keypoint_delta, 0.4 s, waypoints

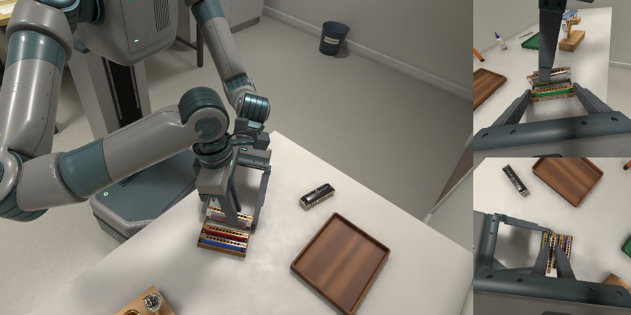R 37 558 369, 25 97 -5, -20 0 -98, 18. L 32 605 395, -17 56 -81, -98 0 20, 107. Camera 627, 6 72 69, 100 -8 0

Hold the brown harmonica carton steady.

R498508498499501495501501506 L500500500506501499496501501
